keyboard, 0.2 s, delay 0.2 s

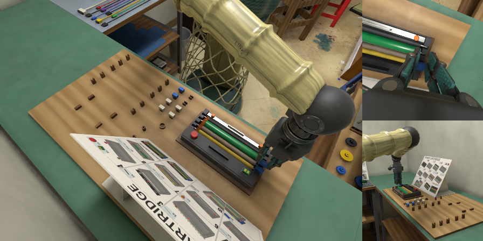R 253 497 186, 1 100 0, 78 0 -63, 21. Camera 585, 1 85 52, 100 -1 0

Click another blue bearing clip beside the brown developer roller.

> a1 f2 x21
